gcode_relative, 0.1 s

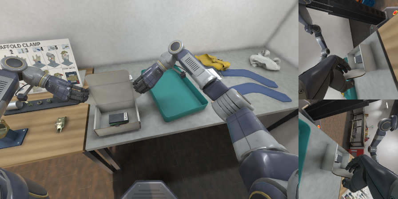R 558 40 168, 26 61 -75, -92 38 0, 30, tips 15 24 124, 21 69 126, 4 69 125, -12 70 121, -28 72 109. L 499 316 169, 48 -46 -75, 69 72 0, 30, tips 15 -25 124, 21 -69 125, 4 -69 125, -13 -70 121, -28 -72 109. Base. Head 0 50. Camera 112 2 614, 63 0 -77, 0 -100 0

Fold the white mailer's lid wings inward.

T1 G91 G1 X-2.5 Y1.5 Z-0.7 A-0.1 B0.0 C-5.2 S29.9
T2 G91 G1 X-1.5 Y-2.3 Z-0.4 A0.0 B0.1 C5.8 S29.5
